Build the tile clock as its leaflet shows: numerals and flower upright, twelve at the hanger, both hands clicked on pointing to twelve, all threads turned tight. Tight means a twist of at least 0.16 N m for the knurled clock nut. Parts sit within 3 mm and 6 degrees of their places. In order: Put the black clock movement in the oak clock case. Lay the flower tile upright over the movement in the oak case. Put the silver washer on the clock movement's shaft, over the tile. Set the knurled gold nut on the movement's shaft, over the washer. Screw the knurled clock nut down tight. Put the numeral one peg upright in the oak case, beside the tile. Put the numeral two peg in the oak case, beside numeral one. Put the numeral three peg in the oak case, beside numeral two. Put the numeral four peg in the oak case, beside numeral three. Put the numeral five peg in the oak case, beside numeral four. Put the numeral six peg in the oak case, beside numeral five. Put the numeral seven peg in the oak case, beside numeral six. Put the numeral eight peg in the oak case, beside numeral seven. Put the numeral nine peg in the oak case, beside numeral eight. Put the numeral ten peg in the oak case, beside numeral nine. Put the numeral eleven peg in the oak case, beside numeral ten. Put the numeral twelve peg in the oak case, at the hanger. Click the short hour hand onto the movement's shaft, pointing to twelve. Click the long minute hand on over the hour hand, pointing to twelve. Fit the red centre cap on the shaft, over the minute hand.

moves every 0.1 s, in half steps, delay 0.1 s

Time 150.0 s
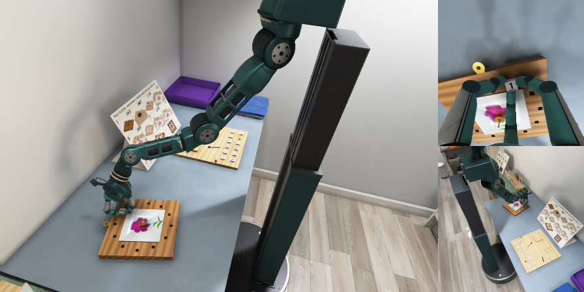C537 R427705410500600500568500574021t500480652i516509652m485509652e500626441

Rt500508497i494494497m506493497
Rt500503499i498498499m502497499
R500498500t500499500i501500500m499500500
Rt500499500m499501500
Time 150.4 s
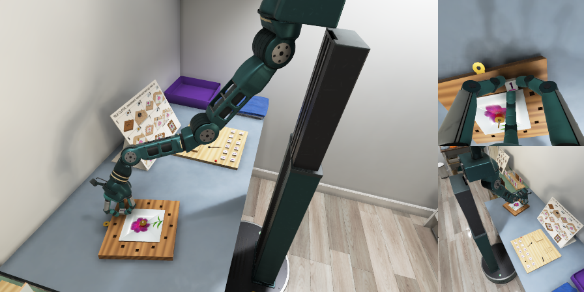C537 R427705410500600500568500574022t500479653i517510652m484509653e500626441

R500498500t500498500i501501500m498501500
R500498500i502501500m498501500
R500494500t500496500i504502500m495503500
R500476502i504502500m495503500
